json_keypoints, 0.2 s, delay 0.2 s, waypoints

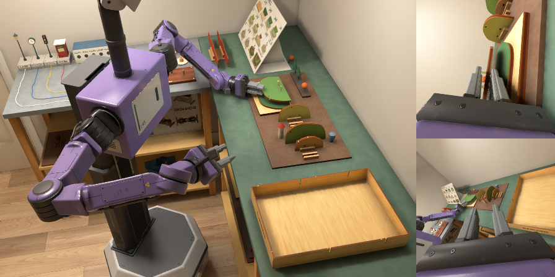R 504 -215 1215, 32 90 -30, 81 -42 -40, 30. L 395 518 916, 100 -8 1, 1 1 -100, 20. Base. Camera 832 -1015 2053, -32 67 -67, 92 38 -6
{"right": {"points": [466.2, -322.3, 1251.5, 484.1, -204.1, 1224.8, 524.4, -225.1, 1205.0]}, "left": {"points": [275.5, 527.6, 914.7, 395.3, 518.2, 896.0, 394.9, 517.9, 935.5]}, "base": [0.0, 0.0, 0.000]}

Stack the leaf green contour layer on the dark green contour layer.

{"right": {"points": [466.5, -321.8, 1252.3, 484.6, -203.7, 1225.0, 524.8, -224.9, 1205.2]}, "left": {"points": [273.7, 526.9, 914.5, 392.9, 517.5, 892.0, 393.7, 517.0, 931.5]}}
